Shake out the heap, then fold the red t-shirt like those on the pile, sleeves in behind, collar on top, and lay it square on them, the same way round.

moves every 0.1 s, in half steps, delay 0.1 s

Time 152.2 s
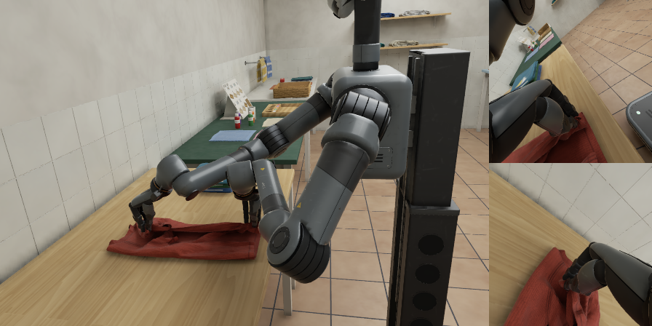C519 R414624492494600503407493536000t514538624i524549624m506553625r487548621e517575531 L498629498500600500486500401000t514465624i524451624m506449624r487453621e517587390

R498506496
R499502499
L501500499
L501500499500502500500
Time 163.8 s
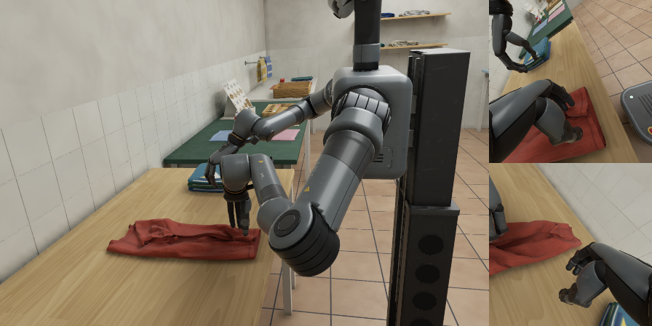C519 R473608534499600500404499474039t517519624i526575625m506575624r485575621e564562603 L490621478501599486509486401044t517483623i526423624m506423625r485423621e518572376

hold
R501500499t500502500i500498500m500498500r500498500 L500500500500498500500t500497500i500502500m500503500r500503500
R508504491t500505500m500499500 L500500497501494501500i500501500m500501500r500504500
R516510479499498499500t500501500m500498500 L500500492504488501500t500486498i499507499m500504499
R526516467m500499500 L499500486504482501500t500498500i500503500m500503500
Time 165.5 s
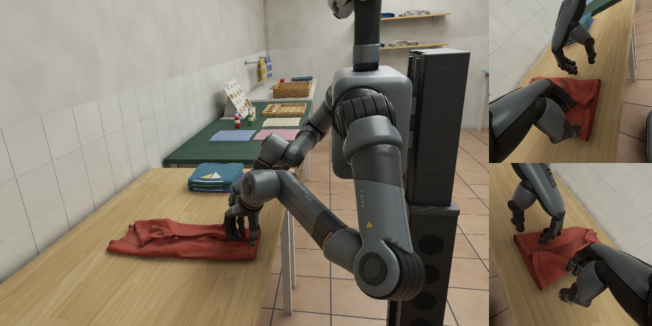C519 R494624504500600500405499469036t517520624i526573625m506573624r485573621e563582591 L492626470501600499561499421036t517479624i526427625m506427624r485427621e554591378

R522526460500498500500 L514514494501480501500
R517520469 L512514495501484501500
R511516478 L508510497500488500500
R508508488 L504506498500494500500
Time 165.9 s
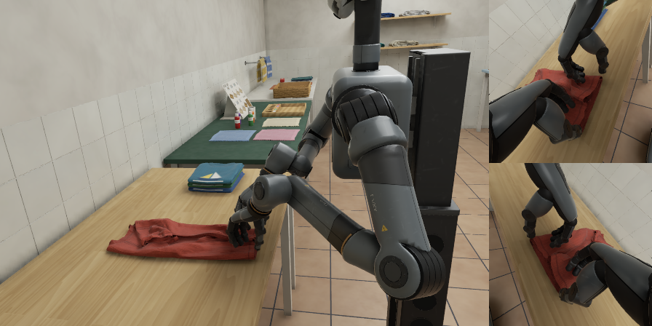C519 R498630497499600500405499469036t517520624i526573625m506573624r485573621e563588586 L494629469500600500571500430036t517479624i526427625m506427624r485427621e564593380

hold
R500500500
hold
R499502501
R500508500 L501506501
R499516499e497498500 L501514501
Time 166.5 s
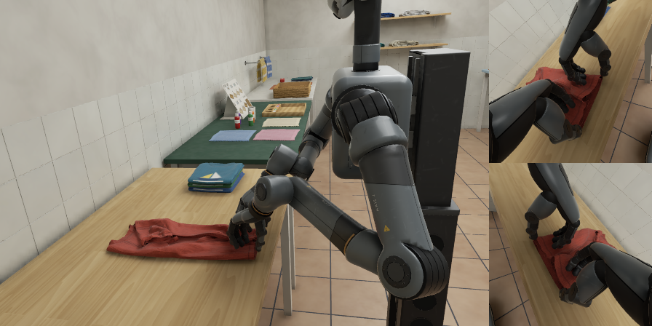C519 R499630496499600500405499468036t517520624i526573625m506573624r485573621e563589584 L494630469500600500572500431036t517479624i526427625m506427624r485427621e565594381

R500520497 L501518501
R500520497 L500518503
R500520497 L501520501
R500518497 L501518501
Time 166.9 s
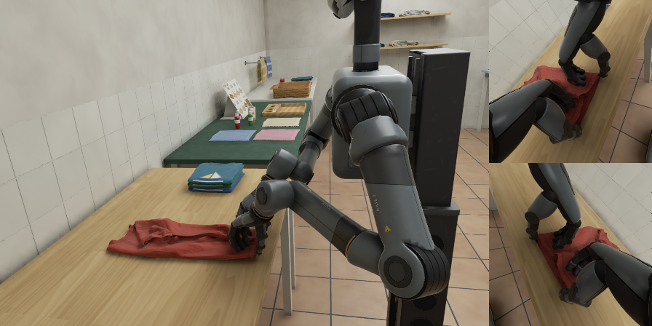C519 R499634495500600500405500469036t517520624i526573625m506573624r485573621e563589584 L495633469500600500572500431036t517479624i526427625m506427624r485427621e566594381

R501512499
Ri500501500 L500504500
hold
Rm500501501
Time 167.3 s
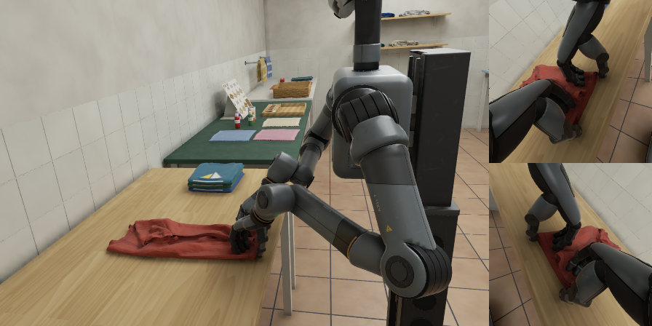C519 R499636495499600500405499469035t517520624i526572624m506572624r485573621e564590584 L495635469500600500572500431036t517479624i526427625m506427624r485427621e567594382

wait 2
R500508500499500501500i500502501m500502501 L500504500501500501500
R500508500499500504500 L499504499504500504500
R501506501r500501499
Lm500499501
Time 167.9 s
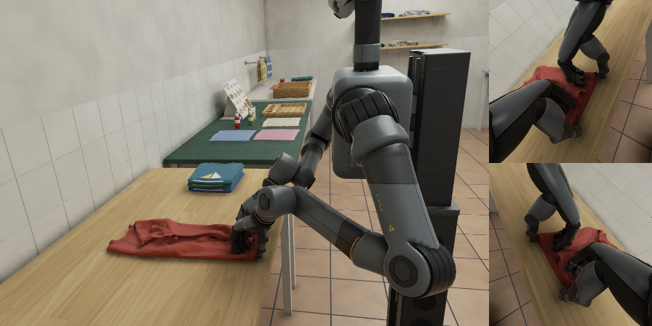C519 R499636495496600499405496469035t517520624i526572625m506572624r485573621e565590584 L495635469498600502572503431035t517479624i526427625m506427624r485427621e568593381

Rm500502501
Ri500502500 Li500499500
Rt500503500i500497500m500498501r500498501 Lt500497500i500503500m500502500r500504500
Rt500505500i499494500m500495500r500496501 Lt500495500i500505500m500505500r501506500
Rm500495500 Lt500495500m500505500r501506500
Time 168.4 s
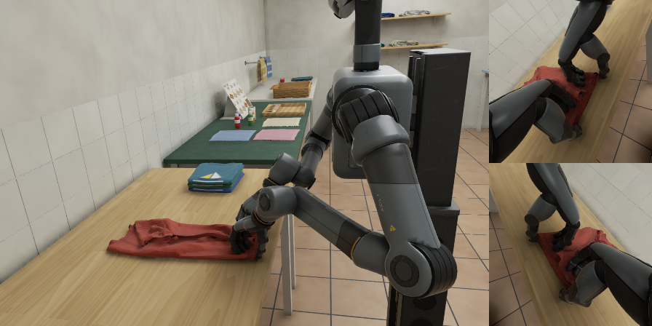C519 R499636495496600499405496468035t517521624i526572625m506572625r485574620e565590584 L495635469498600503572504431035t517479624i526428625m506428625r485428621e569593381

Rt500504500i499494500m500494500r500495500 Lt500495500i499506500m500505500r501506499
Rt500504500i499493500m500495500r500495500 Lt500496500i499506500m500505500r501506499
Rt500504500i499493499m500495500r500495500 Lt500496500i499506500m500505500r501506500
Rt500504500i499492499m500495500r500495500 Lt500496500i499507500m500505500
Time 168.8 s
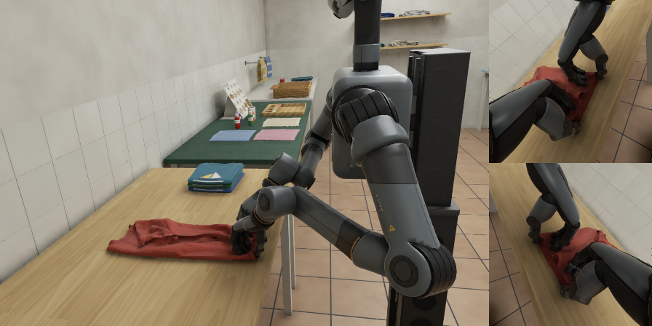C519 R498636495496600499405495468023t517526624i525566625m506566625r486568621e565590584 L494635469497600503572504431023t517473624i525433625m506434625r486435621e569593381

Rt500504500i499493499m500495500r500495500 Lt500496500i499507499m500505500r500505500
Rt500504500i499494500m500495500r500495500 Lt500495500i499508499m500505500r501506500
Rt500504500i499494500m500495500r500495500 Lt500495500i499508499m500505500r501506500
Rt500504500i499493499m500495500r500494500 Lt499495500m500506500r501506500
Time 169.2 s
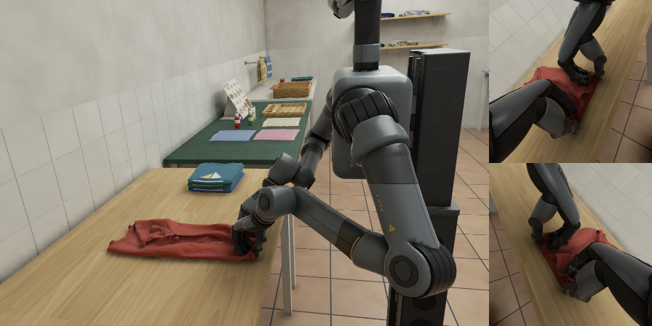C519 R498636495496600499405495468013t517531624i525560625m506560625r486562621e565590584 L494635469498600503572504431012t517468624i525440625m506439625r486441621e568593381

Rt500505500i499492499m500495500r501494500 Lt499495500i499506500m500506500r501506499
Rt500505500i500498499m500495500r501494500 Lt500495500i499506500m500506500r501506499
Rt500505500i500499499m500495500r501494500 Lt500494499i499506499m500506499r501506500
Rt500506500m500494500r501494499 Lt500493499i499507498m500507499
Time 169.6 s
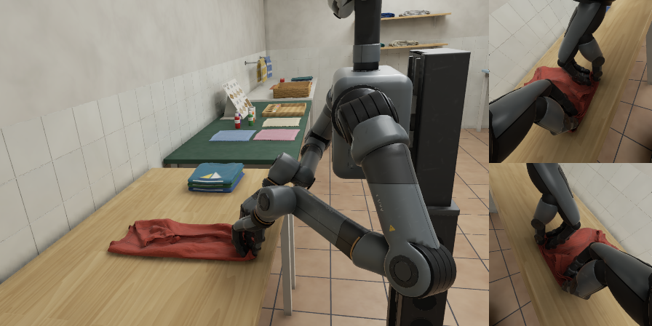C519 R498636495496600499405495468004t517535624i524556625m506555625r487555621e565590584 L494635469497600503572504431002t517464624i524446626m506445626r487449621e568593381

Rt500506500m500499500r501494499 Lt500495499m500507499
Rt500508499m500500499 Lt502484494i499510496m500505497
Rt500511496i500495498m500495498 Lt504470487i499518492m500509494
Rt502523490i499487495m500490496 Lt506460480i498524489m500512493
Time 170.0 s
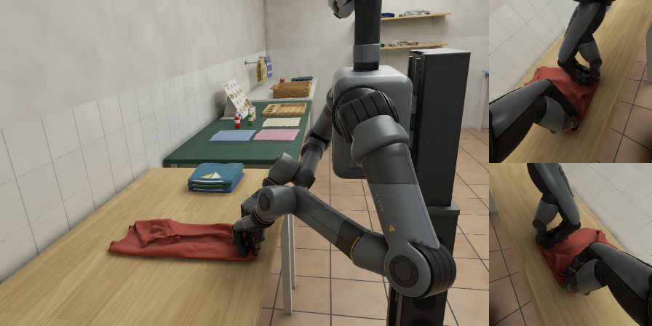C519 R498636495496600499405496468002t517538625i524557625m506554625r487548621e565590584 L494635469497600503572504431000t516464625i524448625m506448626r487452621e568593381

Rt504534482i498480491m500486494
Rt505537480i498479490m500486493 Lt507463481
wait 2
Li498522489
Lt507463481
